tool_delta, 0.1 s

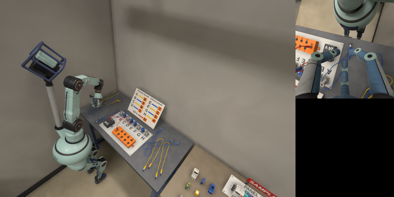R -456 1001 1026, -6 84 -54, -53 43 73, 26, tips 0 -22 146, 18 10 147, -18 11 147. Base. Camera 1191, 5 64 77, 100 -7 0

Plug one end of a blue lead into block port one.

R493500512504516540501t500500500i501500500m499500500
